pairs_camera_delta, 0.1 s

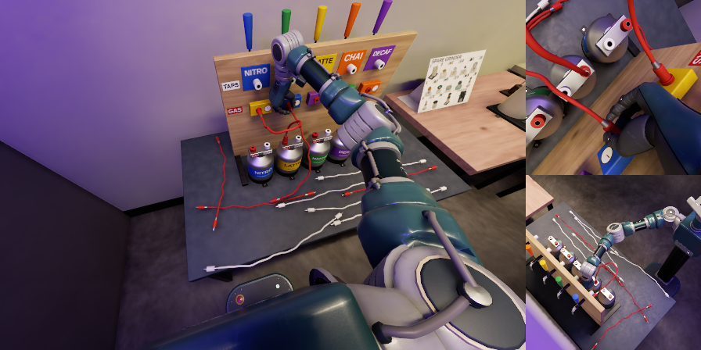R 108 -264 692, 56 14 81, -74 53 42, 13, tips 13 34 124, 20 62 126, 0 62 125, -10 43 56, -22 42 51. Base. Head -16 56. Camera 719, 0 -55 -83

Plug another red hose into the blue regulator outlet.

position x=+1 y=+1 z=-1 rotation rx=+0.0 ry=+0.1 rz=+0.1 grip=+2 thumb thumb_x=+0 thumb_y=-1 thumb_z=-1 index index_x=+0 index_y=+2 index_z=-1 middle middle_x=-1 middle_y=+0 middle_z=+0 ring ring_x=+0 ring_y=+0 ring_z=+0 little little_x=+1 little_y=-1 little_z=+1 | base forward=+0 left=+0 turn_left=+0.0
